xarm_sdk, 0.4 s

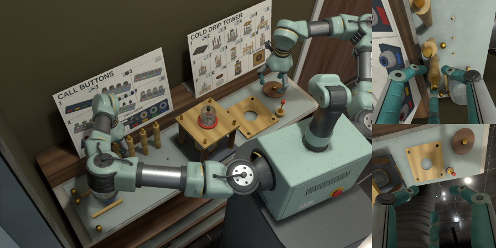R 419 -159 264, 0 0 -100, -52 -86 0, 70, tips 0 -43 147, 37 22 146, -37 21 146. L 463 473 146, 0 0 -100, -85 -52 0, 36, tips 0 26 146, 23 -13 147, -22 -13 146. Base. Camera -392 571 1345, 56 -25 -79, -41 -91 0
right.set_servo_cartesian([418.8, -158.8, 264.4, 179.8, 0.0, -31.1])
right.set_gripper_position(419)
right.move_thumb(0.0, -43.2, 146.7)
right.move_index(37.2, 21.6, 146.1)
right.move_middle(-37.2, 21.4, 146.2)
left.set_servo_cartesian([463.0, 473.2, 146.0, -179.9, 0.0, -58.6])
left.set_gripper_position(215)
left.move_thumb(0.0, 25.6, 146.4)
left.move_index(22.7, -13.3, 146.6)
left.move_middle(-22.3, -13.2, 146.4)
base.move(0.0, 0.0, 0.0)

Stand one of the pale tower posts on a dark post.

right.set_servo_cartesian([418.6, -158.9, 264.5, 179.8, 0.0, -31.1])
right.set_gripper_position(423)
right.move_thumb(0.0, -43.2, 146.8)
right.move_index(37.0, 21.4, 146.1)
right.move_middle(-37.6, 21.5, 146.2)
left.set_servo_cartesian([462.8, 473.7, 144.3, -179.9, 0.0, -58.6])
left.set_gripper_position(214)
left.move_thumb(0.0, 24.9, 146.5)
left.move_index(22.8, -13.2, 146.5)
left.move_middle(-22.5, -13.2, 146.3)
base.move(-0.1, -0.1, 0.0)
